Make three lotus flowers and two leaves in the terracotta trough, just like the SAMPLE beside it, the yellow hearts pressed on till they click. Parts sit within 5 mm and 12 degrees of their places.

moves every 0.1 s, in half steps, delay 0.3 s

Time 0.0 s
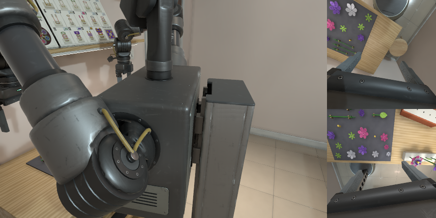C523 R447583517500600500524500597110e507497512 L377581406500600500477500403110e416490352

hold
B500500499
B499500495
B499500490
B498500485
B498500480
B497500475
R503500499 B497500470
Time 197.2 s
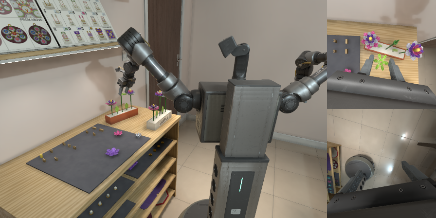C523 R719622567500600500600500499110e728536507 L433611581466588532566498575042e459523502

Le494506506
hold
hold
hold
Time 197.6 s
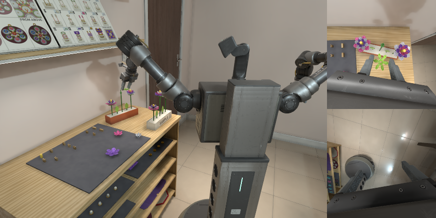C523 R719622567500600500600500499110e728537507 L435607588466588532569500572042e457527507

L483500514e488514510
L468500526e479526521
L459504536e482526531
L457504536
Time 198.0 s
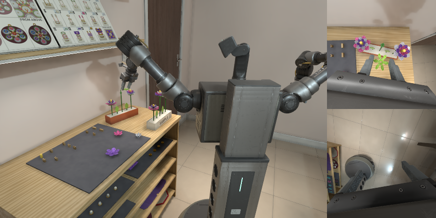C523 R719622567500600500600500499110e728537507 L435606589466588533569500572042e456527507

L465504530
L477502522
L487504512
L493506504
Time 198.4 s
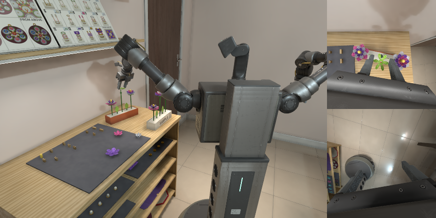C523 R719622567500600500600500499110e728537507 L427607596467589532569500572042e453531512

L498508501
L500508500
L502506499
hold
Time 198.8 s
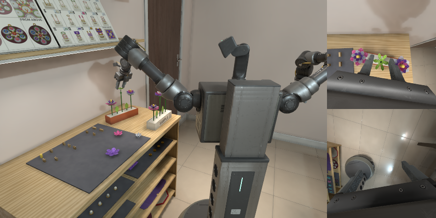C523 R719622567500600500600500499110e728537507 L424608598466588533569500572042e453532515

hold
hold
L500502500
L500506500500500500516
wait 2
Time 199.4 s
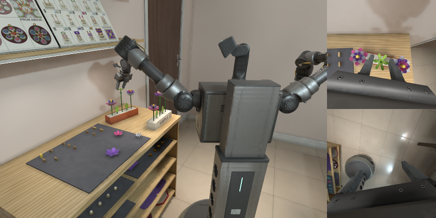C523 R719622567500600500600500499110e728537507 L424609598466588533569500572042e453533515

hold
L501498498
L512488486
L526480469500502500500
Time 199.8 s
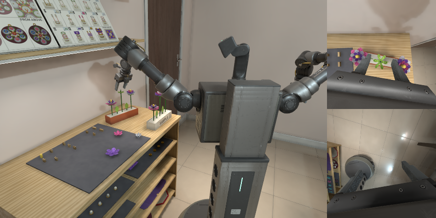C523 R719622567500600500600500499110e728537507 L424610598466588533569500572058e452533515

L529488439499512498500
L523506411498524499505
L510530396499534496500
L501542401499536496500
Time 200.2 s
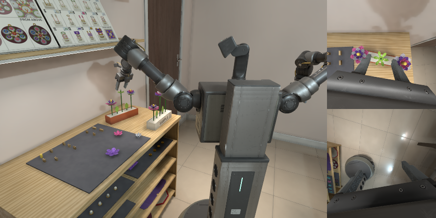C523 R719622567500600500600500499110e728537507 L427608595466588533570500572058e453532512

L502534437499524496500
hold
hold
L502498501498500501500
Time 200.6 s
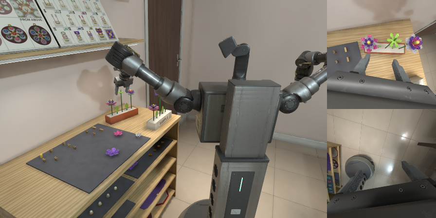C523 R719622567500600500600500499110e728537507 L430612576475589538583499556063e446540489

hold
L497500497
hold
hold
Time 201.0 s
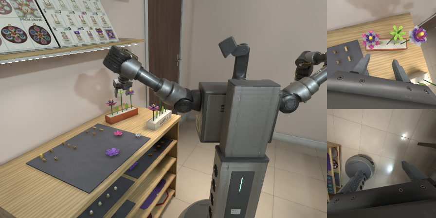C523 R719623567500600500600500498110e728537507 L430614573477589539585499553063e445541485

hold
hold
hold
L500504500
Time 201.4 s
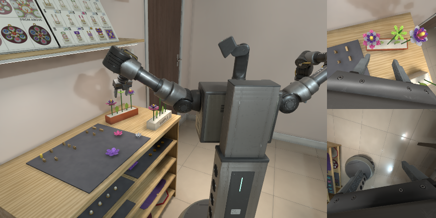C523 R719622567500600500600500499110e728537507 L430614573477589539585499553063e445541485

L499510498498504499500e500498500
L500520492497508497500e503496497
L498528486494512495500e503496495
L498540480494514494500e503498495
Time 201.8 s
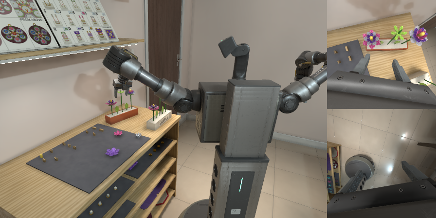C523 R719622567500600500600500499110e728537507 L430614573477589539585499553063e445541485

L496546474491518492500e502498493
L494554466493522490500e503498491
L493558458493524490500e505496488
L494560447495526489500e507496488
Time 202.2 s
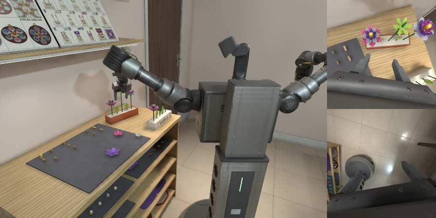C523 R719622567500600500600500499110e728537507 L429620570483591537589498546063e445541485

L494560441496528489500e506496486
L492558433499528490500e507494483
L494556425503530489500e507494483
L493550416505530490500e509494481
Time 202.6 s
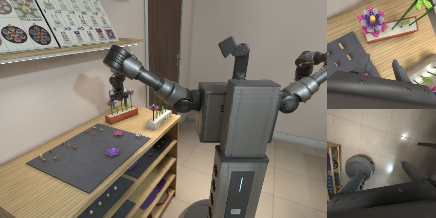C523 R719622567500600500600500499110e728537507 L428632562496594534595493531063e446540483

L493542410508530491500e510492478
L496534405511528495500e512492478
L499526402511528496500e514492477
L501520401515526500500e514492477
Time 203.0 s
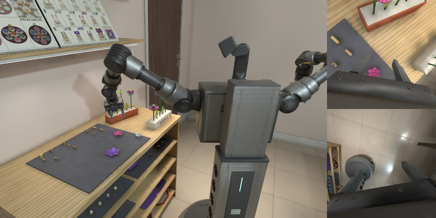C523 R719622567500600500600500499110e728537507 L427643547510593534598486510063e447539479

L504512403515524502500e513492479
L505504406516522504500e513490479
L508500410514522504500e513492481
L510496415512520507500e514492483
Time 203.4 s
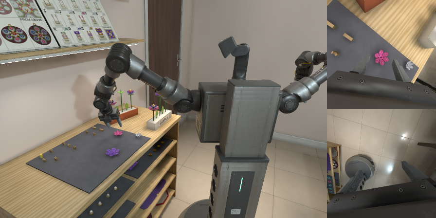C523 R719622567500600500600500499110e728537507 L426649528520590539598483489063e450538474

L513492425512518507500e512492486
L512490436511514507500e510494486
L511490446508512506500e509494489
L510492457508510506500e508496491
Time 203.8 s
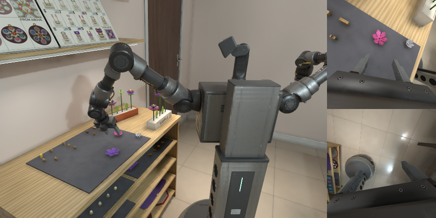C523 R719622567500600500600500499110e728537507 L427649509523586545596488473063e453536470

L509494468506508505500e505498494
L505496482e503498497
Le501498498
hold
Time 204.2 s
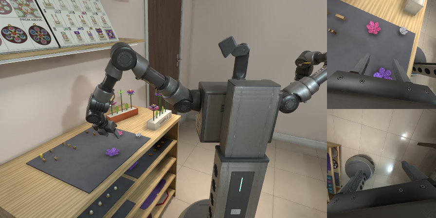C523 R719622567500600500600500499110e728537507 L430647498523584549593495464063e455535468

L500500500
hold
hold
L505514461506512500521
L507528427511522501500
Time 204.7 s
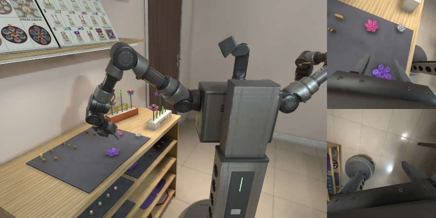C523 R719622567500600500600500499110e728536507 L430646495524584550592497462063e455534467

L504536432509520501500
L502534460504512501500
L502522487
hold
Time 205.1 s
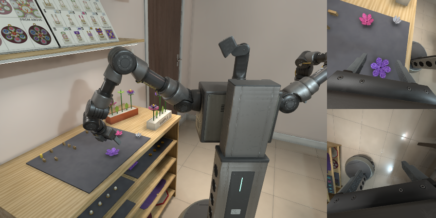C523 R719623567500600500600500499110e728537507 L431650486528581551589499453084e454538463

hold
hold
hold
L500520500
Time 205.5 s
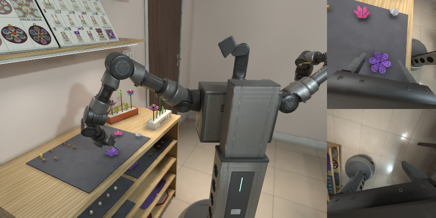C523 R719622567500600500600500499110e728537507 L431654483529581551587500450084e451543461

L501538502
L501544502
L498536501
L500522500501500502500
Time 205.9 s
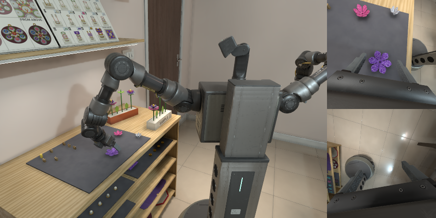C523 R719622567500600500600500499110e728536507 L431656483529581551587500451084e451544461

hold
hold
L500500500500500500497
hold
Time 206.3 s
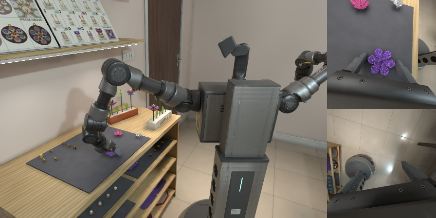C523 R719622567500600500600500499110e728537507 L431662483529581551587500450084e448549460

hold
L500500500500500500497
hold
L500500500500500500497
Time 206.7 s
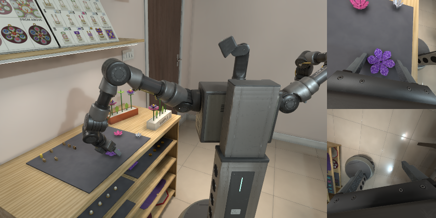C523 R719622567500600500600500499110e728537507 L431662483529581551587500450081e448549460

hold
L500500500500500500497
hold
hold
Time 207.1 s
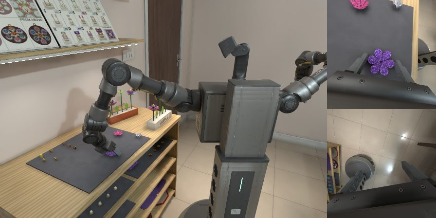C523 R719622567500600500600500499110e728537507 L431662483529581551587500450076e448549460

L500500500500500500497
hold
L500496500
L500478500500500500497
L497456505
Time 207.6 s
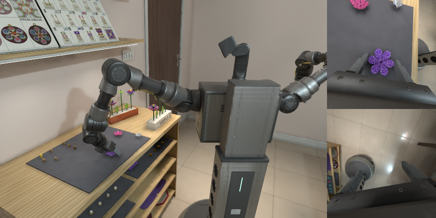C523 R719622567500600500600500499110e728537507 L431662483529581551587500450072e448549460

L490436528497494505500
L482428556496486507497
L473436584495480512500
L466448600496476514500
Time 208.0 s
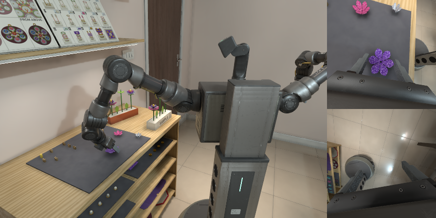C523 R719622567500600500600500499110e728537507 L431656484529581551587500451070e449546461

L463456605496474516497
L463458605498472515500
L464454607498472515500
L465454605498472515497
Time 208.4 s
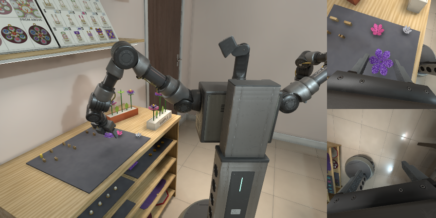C523 R719622567500600500600500499110e728536507 L425644501514585551593506464068e456533468

L465454605501472516500
L465452605501472516500e521468563
L467450602501472516500e520474550
L468450602503472516497e515484521
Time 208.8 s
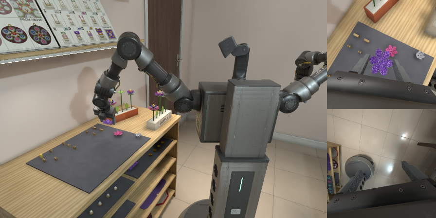C523 R719622567500600500600500499110e728536507 L418635523495586550597516482065e460525477

L471448603503474516500e507494510
L471446603505472515500e506494527
L478448605504472513500e502496541
L485450609507474510497e491502540
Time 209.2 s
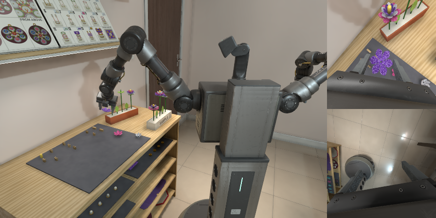C523 R719622567500600500600500499110e728537507 L411624547473584548596528504063e464520487

L506452607509476503500e481512527
L524454599513480494500e475520514
L551460576515488481500e471526486
L571466554516496470497e465534462
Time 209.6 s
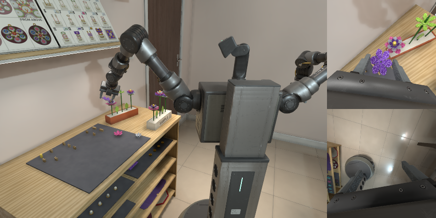C523 R719622567500600500600500499110e728537507 L408615566460580545592534521061e464519493

L579476532517502466500e459544448
L574484523515506466500e455552449
L551494522511506474500e460546472
L528502523505504484497e471536494
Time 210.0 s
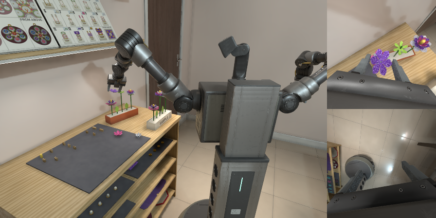C523 R719622567500600500600500499110e728537507 L419607581468581550594518531059e458524492

L512504517502502493500
hold
hold
hold
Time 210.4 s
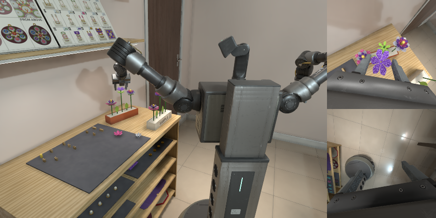C523 R719622567500600500600500499110e728537507 L428606585483581556596500528058e451533485

L499500498500500500497
L500502500500500500496
L499502504500500500508
L495500518500500500508
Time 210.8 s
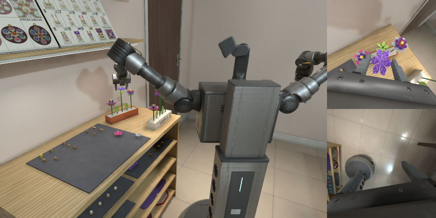C523 R719622567500600500600500499110e728537507 L429606585483581556596500528056e450534486

L490500535
L485502546500500500508
L484504549
L486504542
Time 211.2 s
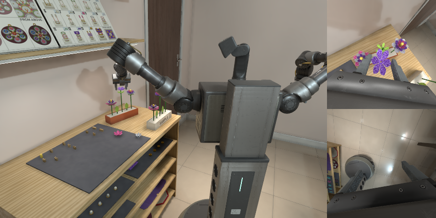C523 R719622567500600500600500499110e728537507 L428606588483581556596500528055e450534487

L492502528
L496502514
L499506504
L499508502500500500508
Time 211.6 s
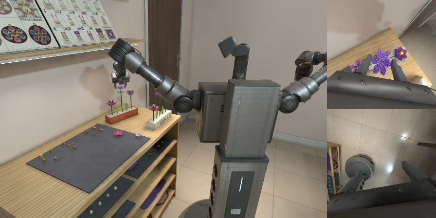C523 R719622567500600500600500499110e728537507 L425607597484581556596500528054e449535496

L500508500
L500504500
hold
hold
